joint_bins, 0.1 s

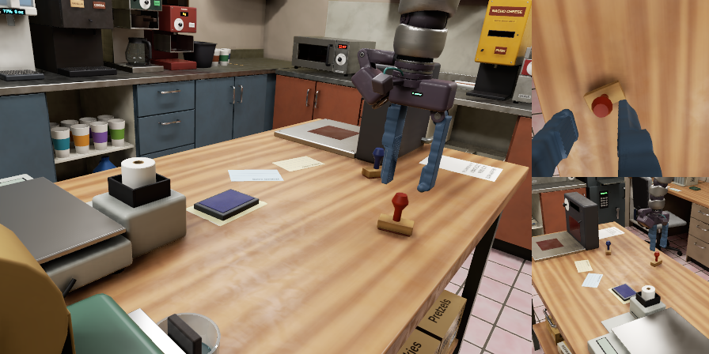R joints 57 17 1 24 -2 11 47, 314 -439 104, 1 0 -100, 97 -25 1, 53. Torso joints 369. Camera 267 313 361, 34 -87 -36, -92 -39 7

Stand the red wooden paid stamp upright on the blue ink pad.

128 129 127 128 128 127 130 116 128
